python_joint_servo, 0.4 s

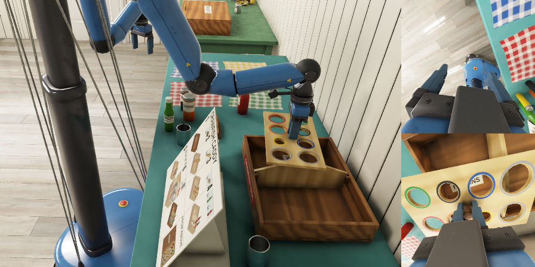R joints 37 21 84 0 -105 4, 459 -505 158, -1 1 -100, -66 -75 0, 21. L joints 33 0 113 0 -113 -15, 370 400 167, 0 0 -100, 30 -95 0, 94. Torso joints 801. Base. Camera -358 -1095 799, 49 66 -57, 82 -57 4
right.servo_j([0.652, 0.360, 1.462, 0.000, -1.831, 0.073])
right.gripper.move(0.021)
left.servo_j([0.567, -0.002, 1.969, 0.000, -1.969, -0.266])
left.gripper.move(0.094)
torso.move(0.801)
base.move(0.000, 0.000, 0.000)

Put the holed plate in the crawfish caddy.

right.servo_j([0.737, 0.383, 1.428, 0.003, -1.822, 0.273])
right.gripper.move(0.000)
